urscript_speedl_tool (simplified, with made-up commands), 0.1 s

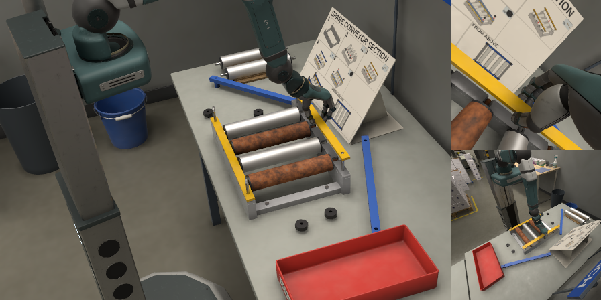R 150 1091 1551, 0 100 0, 97 0 25, 19, tips 16 29 124, 24 63 126, 7 64 125. Base. Camera 1220, -7 60 79, 99 12 0

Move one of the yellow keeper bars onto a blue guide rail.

speedl(in_tool([0.001, 0.000, -0.030, 0.00, 0.00, 0.00]), a=5)
rq_move(243)
set_thumb([0.000, 0.000, 0.000])
set_index([0.000, 0.000, 0.000])
set_middle([0.000, 0.000, 0.000])
set_base([0.000, 0.000, 0.00])
